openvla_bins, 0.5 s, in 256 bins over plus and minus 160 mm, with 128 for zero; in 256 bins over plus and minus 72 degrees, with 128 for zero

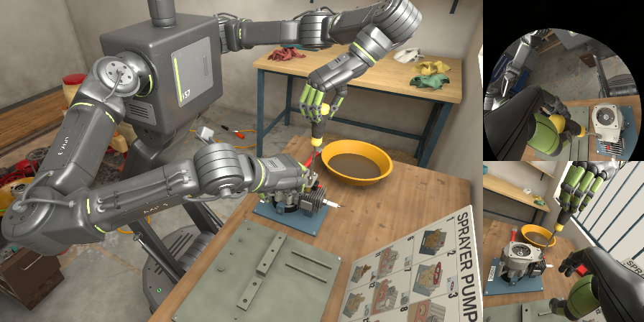R 80 60 642, 18 57 80, 84 -52 18, 46, tips 15 16 124, 24 78 125, 7 77 125, -10 41 66, -21 39 60. L 174 -104 680, 0 81 59, 100 -3 3, 21, tips 15 -28 123, 22 -60 125, 3 -68 126, -13 -57 121, -28 -60 109. Base. Camera 1476, -2 -80 -60

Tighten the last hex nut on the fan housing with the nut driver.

128 128 128 128 128 128 122 128 128 128 128 128 128 128 128 128 128 128 128 128 128 128 128 128 128 128 128 128 65 124 159 141 130 109 135 127 111 135 128 126 128 128 126 128 128 128 128
